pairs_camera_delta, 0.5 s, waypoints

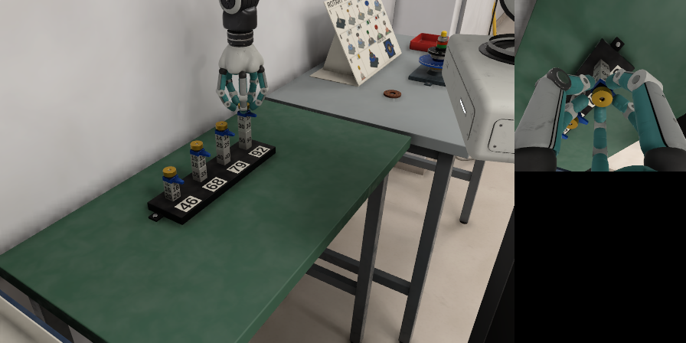R -36 -167 1139, 2 85 53, 65 40 -65, 34, tips 0 -25 146, 24 -8 147, 14 20 146, -15 20 147, -24 -7 146. Base. Camera 599, -2 -85 -53

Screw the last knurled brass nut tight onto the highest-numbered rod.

position x=+0 y=+0 z=+1 rotation rx=-0.2 ry=+1.8 rz=+0.8 grip=-7 thumb thumb_x=+0 thumb_y=+7 thumb_z=+0 index index_x=-9 index_y=+3 index_z=-1 middle middle_x=+0 middle_y=-1 middle_z=+0 ring ring_x=+2 ring_y=-2 ring_z=+0 little little_x=+7 little_y=+2 little_z=+0 | base forward=+0 left=+0 turn_left=+0.0
